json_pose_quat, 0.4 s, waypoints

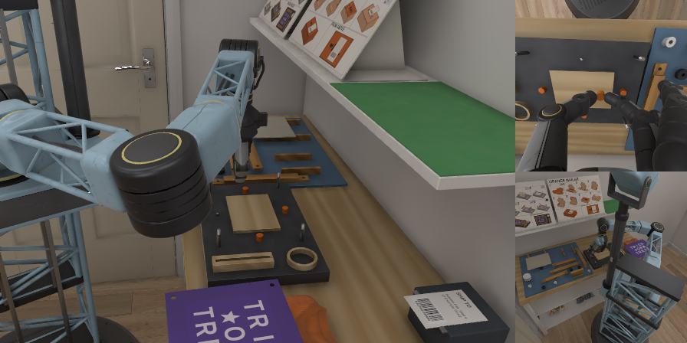R 234 480 122, 1 2 -100, -88 47 0, 11, tips 0 -20 176, 30 103 172, 0 15 178, -30 103 172. Base. Camera 1039 -95 621, -70 55 -45, 60 80 4
{"arm": {"position": [0.234, 0.480, 0.122], "rotation": [0.007, -0.515, 0.857, 0.005], "gripper": 0.011, "thumb": [0.000, -0.020, 0.176], "index": [0.030, 0.103, 0.172], "middle": [0.000, 0.015, 0.178], "ring": [-0.030, 0.103, 0.172]}, "base": [0.000, 0.000, 0.000]}

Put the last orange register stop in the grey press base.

{"arm": {"position": [0.249, 0.411, 0.091], "rotation": [-0.001, -0.532, 0.847, 0.001], "gripper": 0.000, "thumb": [0.000, -0.015, 0.174], "index": [0.030, 0.104, 0.172], "middle": [0.000, 0.008, 0.175]}}
